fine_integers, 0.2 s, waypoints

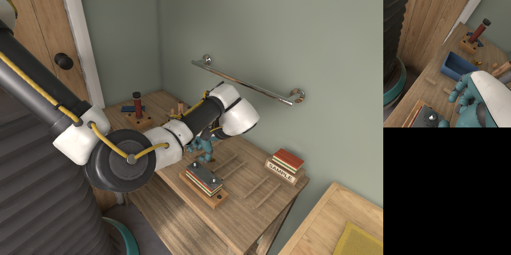R 366 -370 89, -12 4 -99, 21 98 1, 17, tips 17 25 106, 17 70 107, 6 43 74, -10 41 65, -21 39 59. Base. Camera -67 -632 572, 68 44 -59, 57 -82 4
36647,-37037,8856,-3124,-30011,-376,1688,1678,2459,10648,1695,6957,10734,631,4338,7386,-997,4062,6548,-2142,3900,5926,0,0,0

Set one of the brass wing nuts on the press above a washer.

43229,-30059,9640,-165,-31856,-981,1335,1674,2609,10568,1713,6596,10647,633,4344,7381,-970,4075,6547,-2092,3924,5874,-7,5,-2
